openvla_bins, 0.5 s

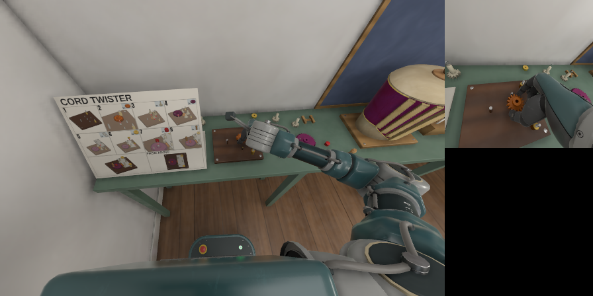R 81 -45 648, -31 37 88, 46 -75 48, 22, tips 16 21 124, 15 71 126, 6 45 63, -10 43 56, -22 42 50. Base. Camera 1361, 0 -53 -85

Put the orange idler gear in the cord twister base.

130 131 133 129 133 125 19 128 128 128 128 128 128 128 128 128 128 128 128 128 128 128 128 128 128
